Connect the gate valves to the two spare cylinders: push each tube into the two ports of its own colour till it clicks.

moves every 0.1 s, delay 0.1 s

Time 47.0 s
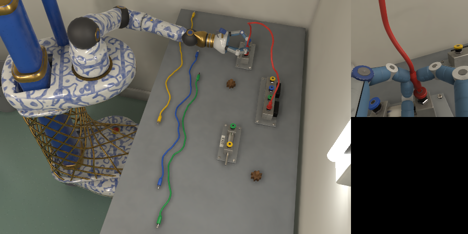C555 R577774530597497474485575435006t500493630i512512631m491501629e440771573

hold
hold
hold
R500501500t500517487i476482477m520492482e501498501
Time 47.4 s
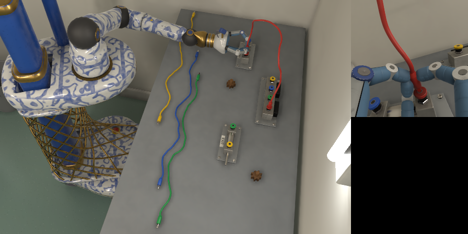C555 R577774530597497474485575435006t500493630i512512631m491501629e440771573

Rt500522480i471479467m526489472e502493503
Ri470478466m526489471e503488505
R500502500500499500500t500523479m526489470e505484507
R500503501e503491504
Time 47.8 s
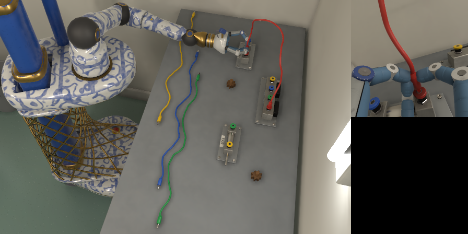C555 R577774530597497474485574435005t500493630i511512631m492501629e441768575

R501505501e501500500
R501508501e499506497
R501510501e498509496
R500510501e497511495
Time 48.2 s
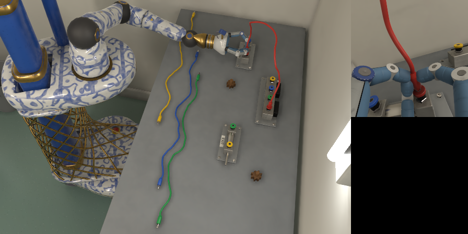C555 R577775530597496475486574435005t500493630i511512631m492501629e442766575

R500512501e497512495
R501514500i470478466m527489468e497512495
R501515500e498511495
R501514500e498509496
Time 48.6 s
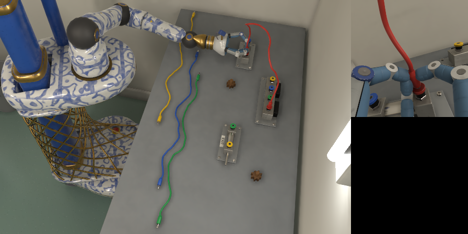C555 R577776530597496475486574434005t500492631i513509631m492499630e442768575

Re498508496
Rt500525477i467482464
hold
hold
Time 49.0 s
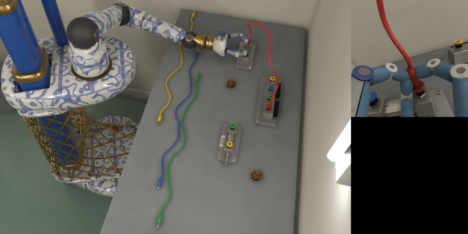C555 R577777530597496475486574435005t500492632i515507632m492499631e442768574

hold
hold
R501500500
R501490500
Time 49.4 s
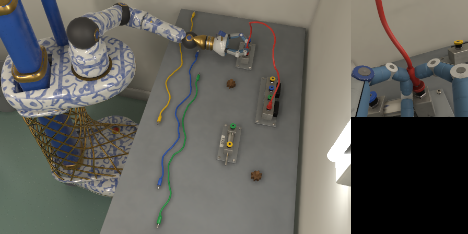C555 R577777530597497475486574435005t500492631i515507632m492499631e442768575

R500486500
R500485501
R500486501e503486505
R500488500i471475464m527489466e503485505
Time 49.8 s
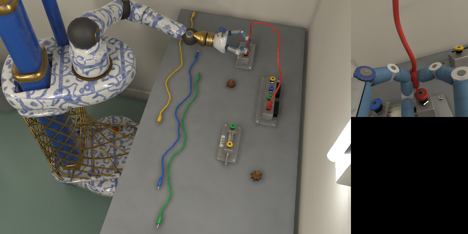C555 R577772530597497475486574435004t500494631i511513631m492500631e443762577

R500492499
hold
hold
hold
